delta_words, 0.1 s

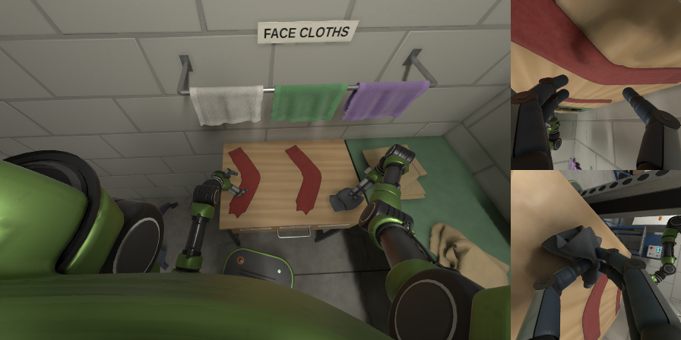R 451 775 316, -66 55 -51, -44 -84 -33, 2, tips 0 -14 143, 12 5 147, -12 6 148. L -76 768 375, 57 76 31, -42 -6 91, 79, tips 0 49 146, 12 -47 147, -12 -47 147. Base. Head 14 60. Camera 1637, 0 87 50, 100 0 0

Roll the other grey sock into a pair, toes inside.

R left 4 down 14 near 3 tipnear 1 tipleft 1 close 2t500524488i500478487m500477487 L right 0 open 1t500500500i500500500m500500500 B500500500
